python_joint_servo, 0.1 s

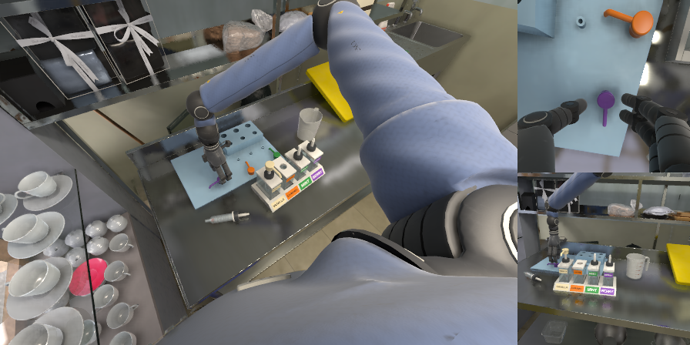R joints 95 25 -120 106 -62 -4 -28, 692 -82 71, 1 0 -100, -96 -29 -1, 56, tips 0 -40 177, 15 39 178, -15 39 178. Torso joints 849. Head -24 53. Camera 126 -34 806, 54 -24 -80, -40 -92 0
arm.servo_j([1.663, 0.439, -2.094, 1.857, -1.082, -0.063, -0.482])
arm.gripper.move(0.056)
arm.move_thumb(0.000, -0.040, 0.177)
arm.move_index(0.015, 0.039, 0.178)
arm.move_middle(-0.015, 0.039, 0.178)
torso.move(0.849)
head.move(-0.411, 0.929)

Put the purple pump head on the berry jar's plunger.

arm.servo_j([1.650, 0.437, -2.102, 1.853, -1.071, -0.075, -0.424])
arm.gripper.move(0.046)
arm.move_thumb(0.000, -0.035, 0.177)
arm.move_index(0.015, 0.034, 0.178)
arm.move_middle(-0.015, 0.034, 0.178)
torso.move(0.844)
head.move(-0.410, 0.928)
